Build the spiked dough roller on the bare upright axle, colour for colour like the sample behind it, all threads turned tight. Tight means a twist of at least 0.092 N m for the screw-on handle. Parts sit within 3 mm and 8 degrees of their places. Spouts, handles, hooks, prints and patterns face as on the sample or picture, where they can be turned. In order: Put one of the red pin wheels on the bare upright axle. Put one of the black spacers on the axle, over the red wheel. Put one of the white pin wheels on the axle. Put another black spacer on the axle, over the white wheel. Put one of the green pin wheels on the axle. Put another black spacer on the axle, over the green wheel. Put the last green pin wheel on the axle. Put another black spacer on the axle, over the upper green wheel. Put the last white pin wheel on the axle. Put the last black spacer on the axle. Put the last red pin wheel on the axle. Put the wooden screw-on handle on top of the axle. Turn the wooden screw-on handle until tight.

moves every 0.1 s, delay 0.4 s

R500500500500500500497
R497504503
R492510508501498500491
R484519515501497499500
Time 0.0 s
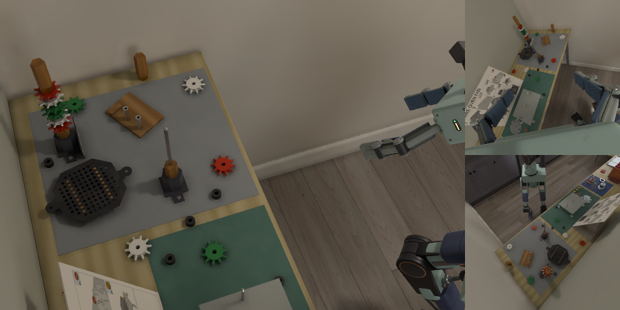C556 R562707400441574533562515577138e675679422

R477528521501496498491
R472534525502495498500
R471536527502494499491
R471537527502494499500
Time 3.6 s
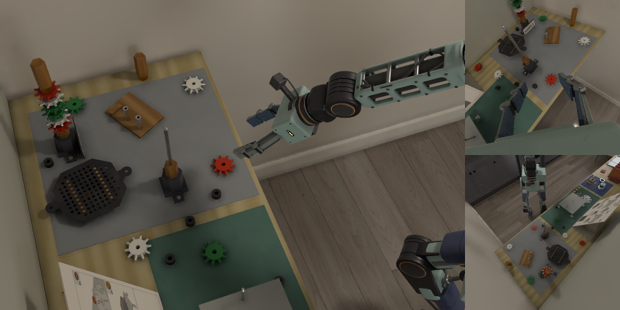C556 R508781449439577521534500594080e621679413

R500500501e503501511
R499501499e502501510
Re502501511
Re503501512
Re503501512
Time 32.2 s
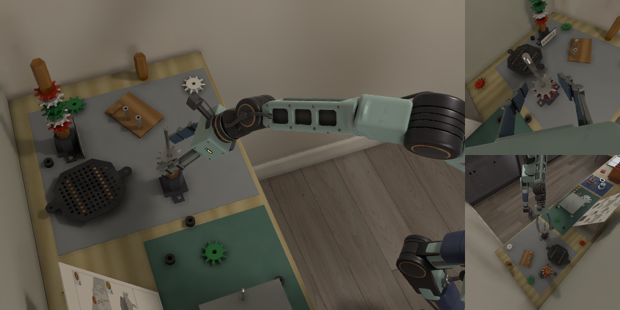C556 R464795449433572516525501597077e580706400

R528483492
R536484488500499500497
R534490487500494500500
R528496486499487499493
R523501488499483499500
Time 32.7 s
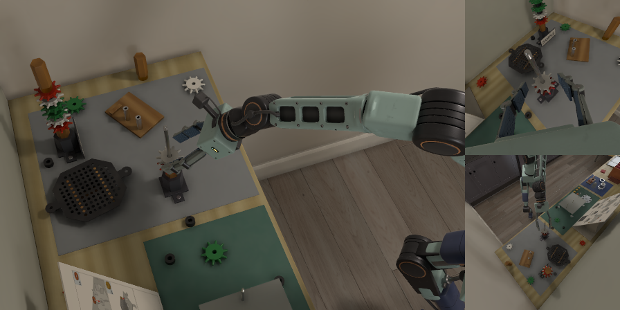C556 R468791448433572517525501597077e583702400

R520504487499482500496e518489533
R519505486499481501500e514493528
R518506486499481501496e509497520
R517507485499481500500
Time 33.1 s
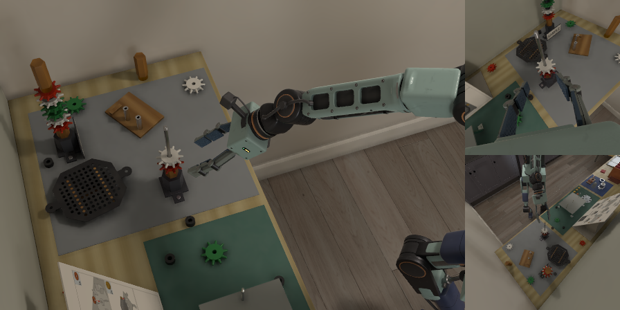C556 R482787442431572508512501599070e597691404

R517507485500481500496
R518508485500481500500
R518508486499481500496
R518508487499481500500
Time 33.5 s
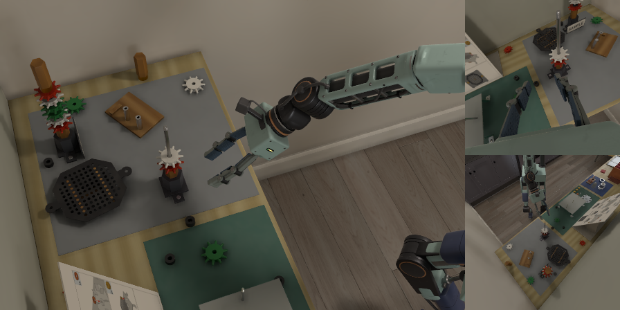C556 R490790435431571488485501599061e603687416

R518508486499481500497
R518508485499482500500
R518508486500482500496
R518508486500481501500
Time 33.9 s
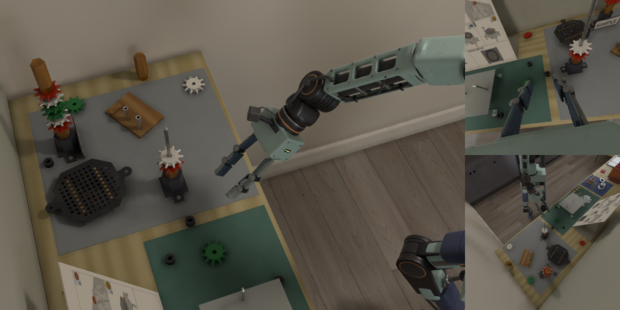C556 R498793429436571469457501590052e604688420

R518508486499481500496
R518509485499481500500
R516508485500482501496
R517509485500482500500
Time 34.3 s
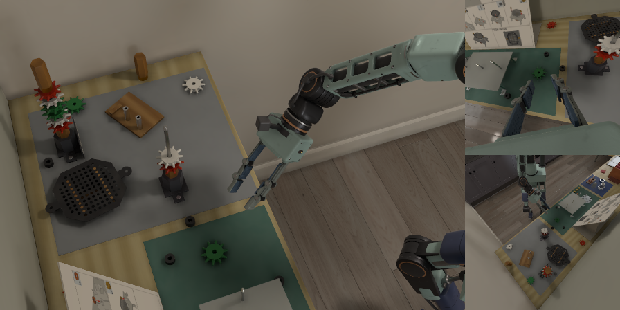C556 R506796423447570453434501576045e602690424

R517509484500481500500
R518510482500484500497
R519512479499487500500
R522516473499492500500
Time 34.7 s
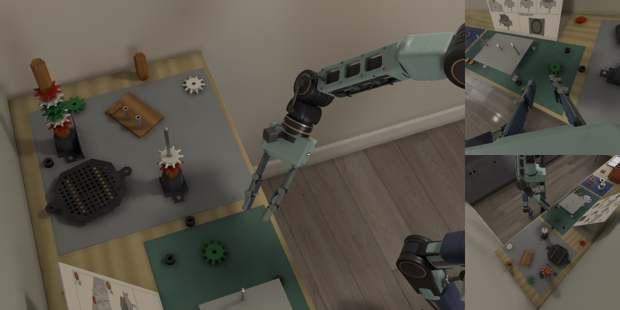C556 R513800416461569439416500554037e599693427

R522520470
R515515476
R507510485
R503506492
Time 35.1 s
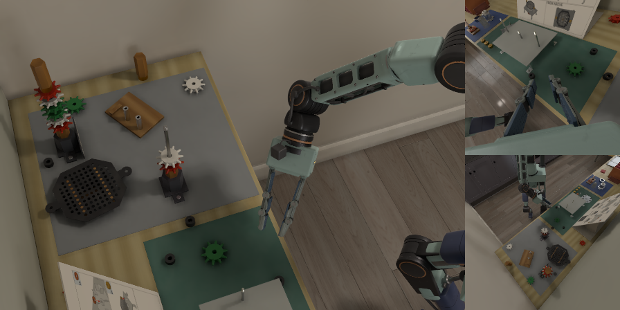C556 R521805407475569432406500534033e596695428

R501503496
R500501498
hold
hold
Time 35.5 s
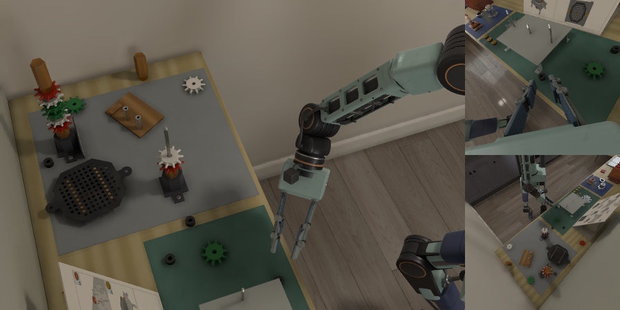C556 R527811398476569432406500533033e596695427

hold
R499505494
R497511488
R496516483
R495517483
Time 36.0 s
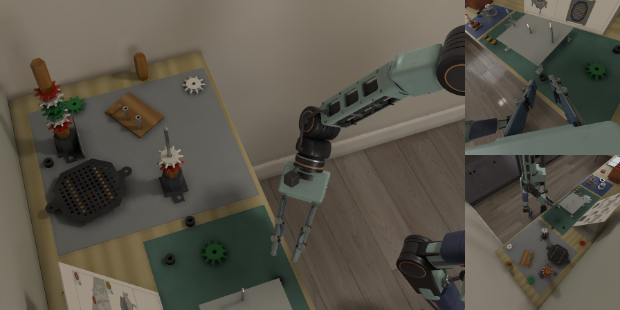C556 R527811397476569432406500533033e596695426

R495516484
R495513487
R497509491
R498506494
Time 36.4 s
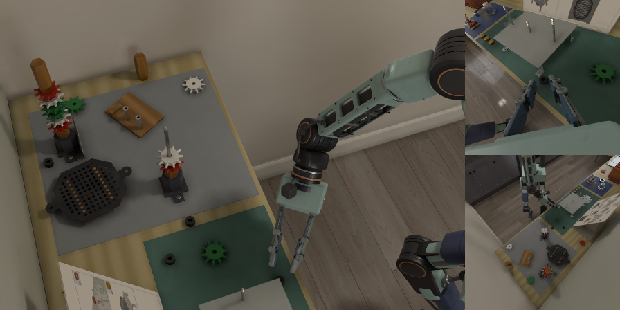C556 R526816392476569432406500533033e593697426

R499503497
hold
hold
R500500500500500500482
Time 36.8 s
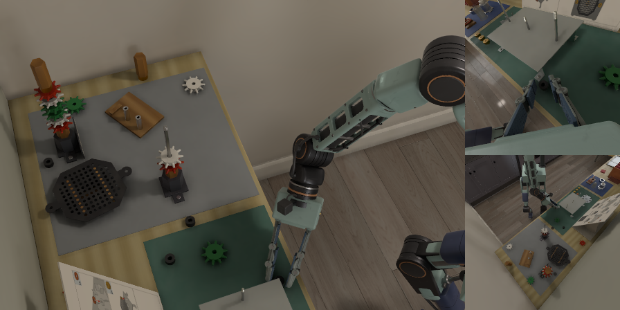C556 R524821387476569432406501533033e589700425

hold
hold
hold
hold
hold
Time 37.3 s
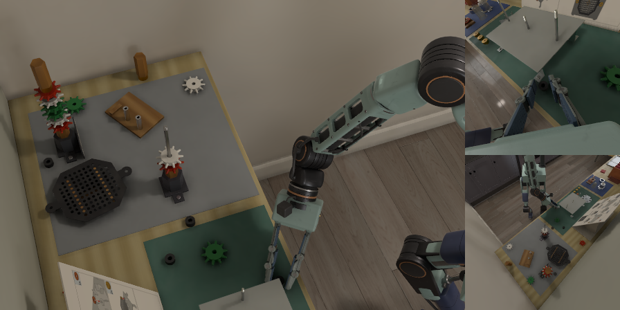C556 R524822386476569432406500533032e589701425

hold
hold
R502494506
R503487514
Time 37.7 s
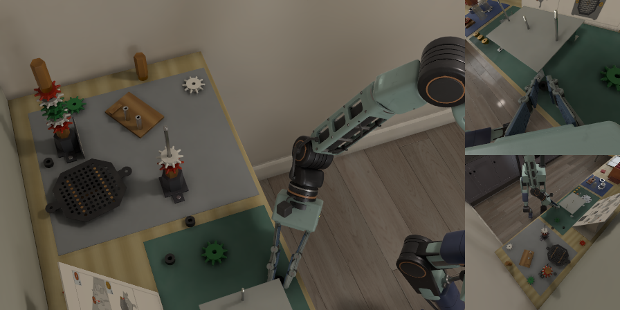C556 R524822386476569432406500533022e589701425

R503478523
R502471528500502500500
R494466527500508500500
R485463525500514500500
R478463523500517500500
R474464524500518500500
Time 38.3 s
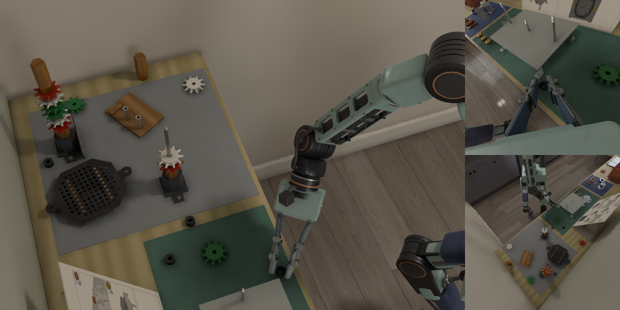C556 R525817392476569432406500534022e592698426

R472467523499518500500
R472469523500518500500
R470469525500518501500
R470470524500518501500
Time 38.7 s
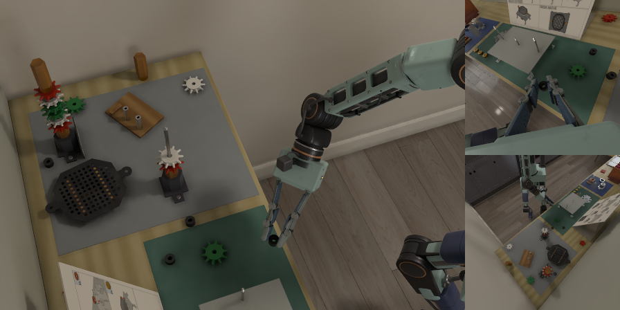C556 R519801403464569438413500550022e602690424

R468471525500518500500
R468473525500518500500
R467474525500518501500
R467474526501518501500
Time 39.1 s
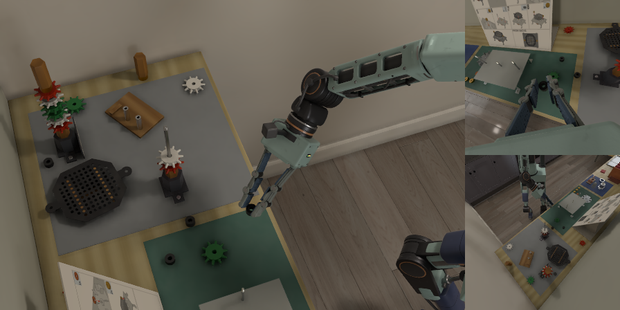C556 R507787414449569449430501571022e607686421

R467475525501518500500
R466476526500519500500
R466478526500518501500
R465479528501518501500
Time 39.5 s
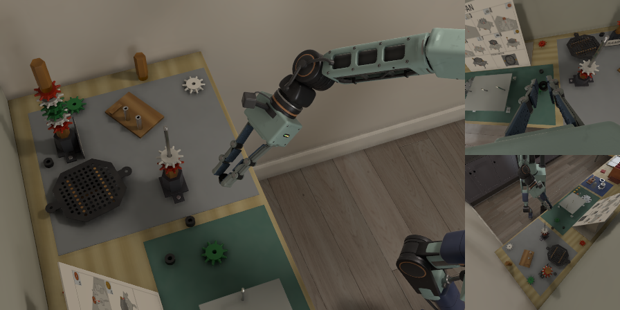C556 R493775425437569464451501587022e608685418

R467486527501514500500
R469491525500509501500
R478498519500505501500
R486502513
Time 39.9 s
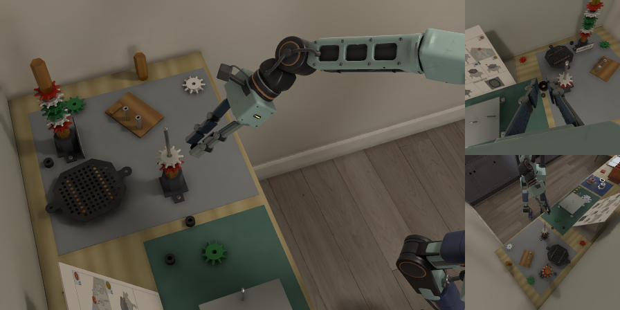C556 R478764436430569482476502597022e603687415

R493503506
R497502504
R499501502
hold
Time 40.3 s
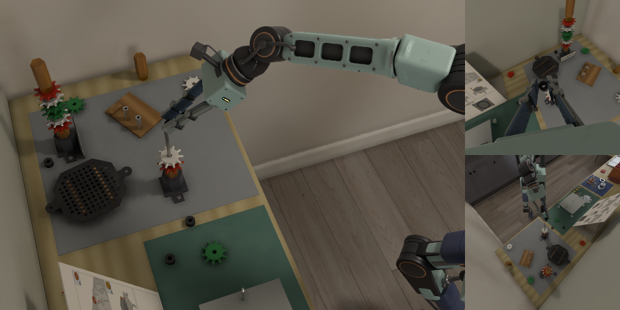C556 R466760447428569492491501600022e594694414

hold
hold
R500503500
R499506500
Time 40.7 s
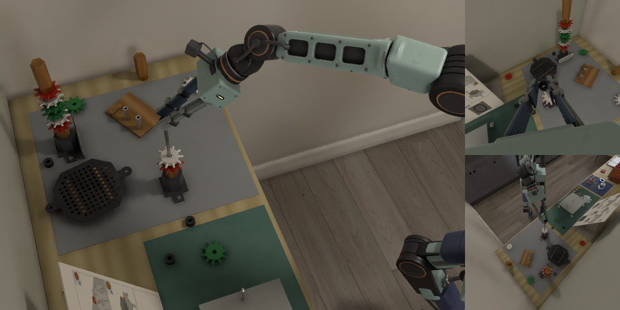C556 R464761449428569493492501600022e592696416

R499509501
R500509501
R500511500
R500516499
R500525500
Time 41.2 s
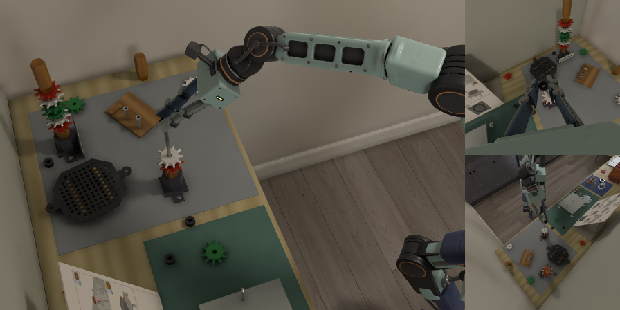C556 R464762449428569493491501600022e591696416

R500533501
R500539500
R500538500
R501532500
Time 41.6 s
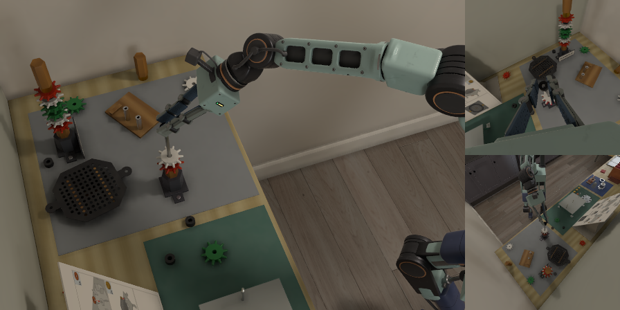C556 R464767449428569493491501600022e590697417

R501525500
R500515500
R500509500500500500515
hold
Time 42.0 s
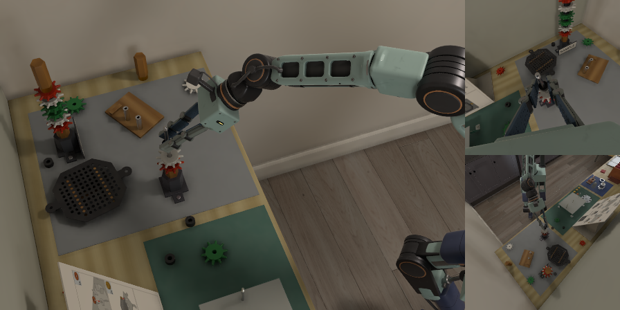C556 R464783449428569493492501600022e587700420

hold
hold
hold
hold
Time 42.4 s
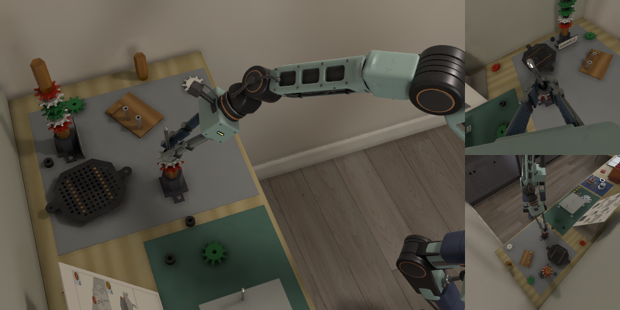C556 R464790449428569493492501600023e586703422

hold
R500500500
hold
hold
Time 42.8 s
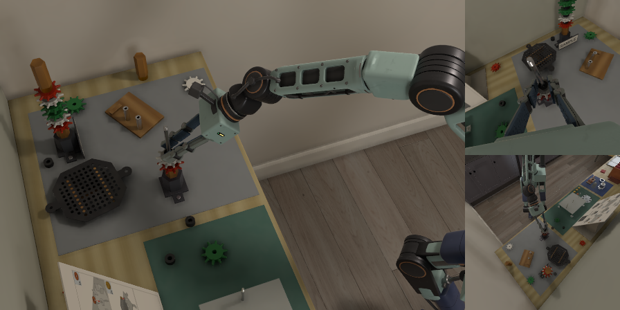C556 R464791449428569493492501600030e586703422

R507496501
R515490501
R526484499
R533484494500500500510
R534492480500502498500
R529505467500505496522
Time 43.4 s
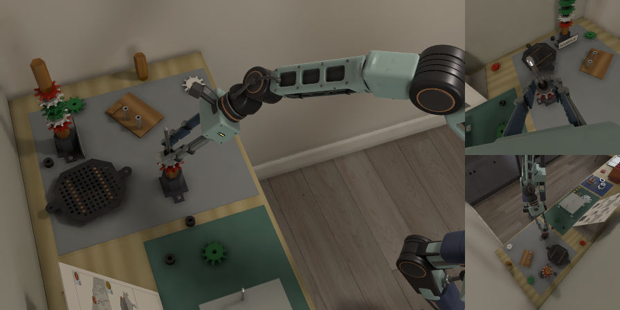C556 R465791449428569493492501600037e587702422

R520516458500507496500
R514521457500507496515
R512523456500507495500
R512525456500507495516
